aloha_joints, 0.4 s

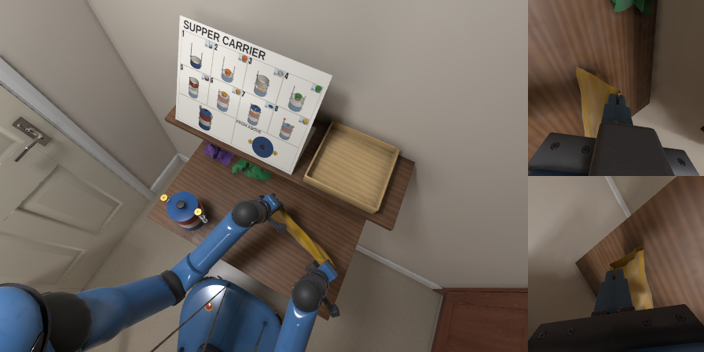R joints -11 -10 133 -21 -92 -61, 453 -222 150, 53 -25 -81, -74 33 -59, 2. L joints -22 10 110 2 -84 87, 562 16 150, 53 -25 -81, 74 -34 59, 2. Torso joints 692. Base. Camera 293 -51 1037, 36 17 -92, 47 -88 2
[-0.377, 0.167, 1.927, 0.037, -1.466, 1.525, 0.02, -0.195, -0.182, 2.316, -0.359, -1.601, -1.058, 0.03, 0.692, 0.000, 0.000, 0.000]

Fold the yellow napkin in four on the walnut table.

[-0.360, 0.237, 1.785, 0.183, -1.302, 1.329, 0.03, -0.273, -0.209, 2.296, -0.554, -1.571, -0.829, 0.03, 0.692, 0.000, 0.000, 0.000]
